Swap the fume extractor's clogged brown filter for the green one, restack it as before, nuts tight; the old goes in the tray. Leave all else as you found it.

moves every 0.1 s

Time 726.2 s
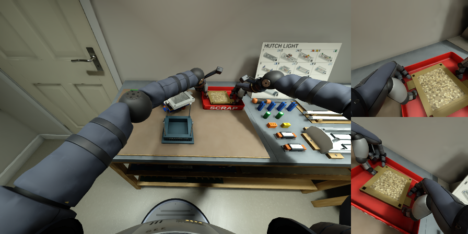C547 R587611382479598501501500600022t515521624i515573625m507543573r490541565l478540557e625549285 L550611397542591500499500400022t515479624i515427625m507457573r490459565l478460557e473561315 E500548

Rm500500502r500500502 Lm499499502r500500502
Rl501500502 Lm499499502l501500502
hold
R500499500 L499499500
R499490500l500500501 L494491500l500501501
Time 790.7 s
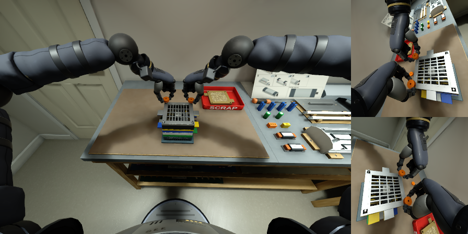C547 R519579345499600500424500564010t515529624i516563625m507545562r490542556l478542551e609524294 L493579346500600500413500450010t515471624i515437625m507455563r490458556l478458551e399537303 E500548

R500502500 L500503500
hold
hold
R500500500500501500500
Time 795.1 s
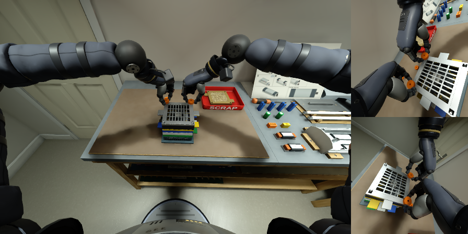C547 R520581345500600500407500536010t515529624i515564625m507544564r490541557l478541552e609534298 L493580346499600499434499425010t517471624i515436625m507455563r490459557l478459552e402530303 E500548

R500500500501541500500t501502500i500498500m500501500r500502500l500501500 L500500502500541499500
R500500500500540500500m500501502r500501501l500500501e494470491 L500500502500539499500t498490497r500499499
R500500500499540501500t502505499i501495499m500500502 L500500502500540499500
R500500500500540501500i501494498m500500502r500500501l501499501 L500500502500541499500
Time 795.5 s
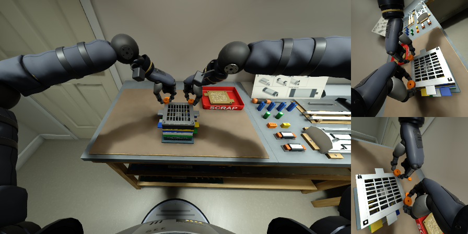C547 R520580345500600500444500583010t515529624i515564625m507544565r490542558l478541553e608522294 L493580346499600500403499476011t517472624i515437625m507455563r490458556l478458551e400540304 E500548

R500501500500543500500e479490511 L501500502499543499500
R499500500499549500500t502506499i501493498 L501500502499549500500
R499500501499554501500t502507499i501491498m500500499r500500499l500501500 L501500502500553500500
R499500500500555500500t502508498i501490498m500500498l500501499 L501500502500555499500
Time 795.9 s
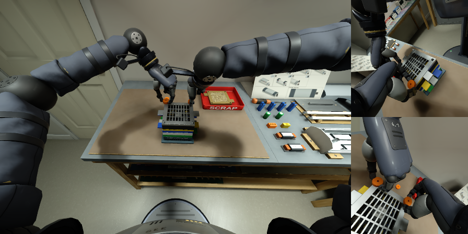C547 R520581345499600500515500599010t515529624i515564625m507544566r490542558l479541553e595516299 L493581346499600501412499548011t517471624i515437625m507455563r490458556l478458551e411548312 E500548

R499501500500555499500t502510498i501490498m500501498r499501498e446484514 L501500502499555500500e552501519
R499501500499556499500t502510497i501489497m500501498l500501498e444484510 L502501501499555501500
R500500499499545500500t501506499i501494499m500500499r500500499l500500499 L502500500499545500500t498495499i501505499e544490509
R499501499499523500500t500501500i500500499m500499501r501499501l500500501 L502500500499524500500t499500500i500501500
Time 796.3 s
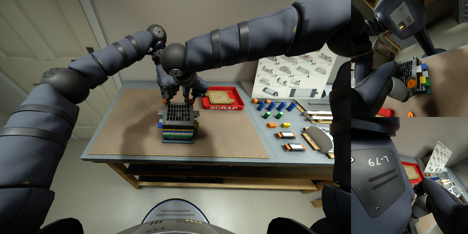C547 R520580345500600501573499568010t514529624i515564626m507545563r490543557l478542551e575510304 L493580346501600500461500592010t517471624i515436625m507455563r490458556l478458551e432546318 E500548

R499501499499507500500t500498500i500502500 L502500500t500502500i500499500
Rt501497500i500503500r500500501 L501500500t500503500i500498500e501495499
Rt501496500i500503500 Lt500504500i500496500e501496500
R500500499t500494500i500506500m500500502r500500502l500499501 Lt499505500i500494500m500501502r500501502l500501501
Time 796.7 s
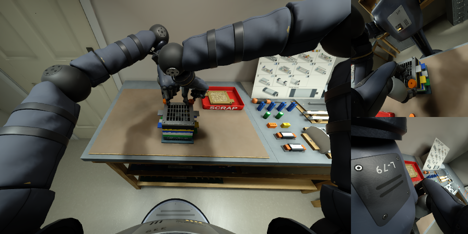C547 R519580345500600501577500564014t515526624i515567625m507544565r490542558l478542553e573510305 L493580346500600500466500594015t517474624i515433625m507455563r490458556l478458551e434544318 E500548

Rt500495500m500499505r500500503l501498503 Lm500501506r500501504
Rm500500506r499500504l500500503 Lt499503500l500502505
Rm499500506l500500503 Lt499502501m500500506r500501506l500501504
R500500500m499500504r500500502l500500503 Li500499500m500500506
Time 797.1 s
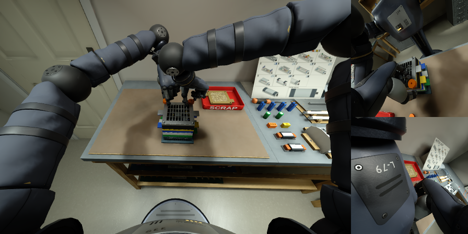C547 R519580345500600501577500564021t515521624i515573626m506543572r490542562l478540557e573510304 L493580346500600500466500594021t516479624i515428625m507456570r490460562l478460556e434545318 E500548

R500500500500490500500m500500502r500500502l500500502 L500500500500490500500t499500500r500501505l501501503
R500500500500468500500m500500502r500500502l500500501e527500493 L500500500500468500500r500500502l501501503
R500499500500452500500l501500501 L500500499500451500500m500500501r500500502
R500499499500446500500r500499501e551510487 L500499499500446500500l500500502e448497482
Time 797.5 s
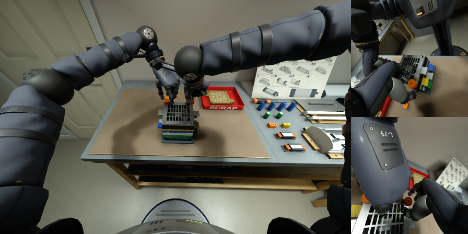C547 R519581345500600500535500594022t515521624i515573626m506543574r490542564l478540558e583511302 L493581346499600500424499565021t515478624i515428625m507456574r490460566l479461559e422546316 E500548

R501499499501446500500r500499501l501499501 L500499499500446500500
R501500500501447500500 L500499500501446499500e457488478
R501500500500449500500r500499501 L500500500501449499500
R501499500500454501500e532522489 L500500499500454499500
